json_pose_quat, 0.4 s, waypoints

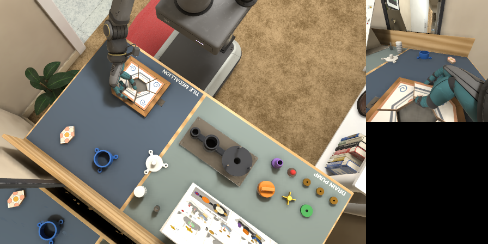R 495 29 36, 8 64 -76, 99 -12 0, 21, tips 13 16 105, 13 61 105, 6 37 53. Base. Camera 644 366 1075, -16 -12 -98, -58 82 0
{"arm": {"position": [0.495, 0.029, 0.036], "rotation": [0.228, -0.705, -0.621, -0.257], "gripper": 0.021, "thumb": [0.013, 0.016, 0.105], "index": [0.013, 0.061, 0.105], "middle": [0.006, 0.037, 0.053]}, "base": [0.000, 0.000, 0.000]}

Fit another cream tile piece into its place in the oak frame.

{"arm": {"position": [0.496, 0.029, 0.027], "gripper": 0.006, "thumb": [0.014, 0.029, 0.102], "index": [0.014, 0.049, 0.103]}}
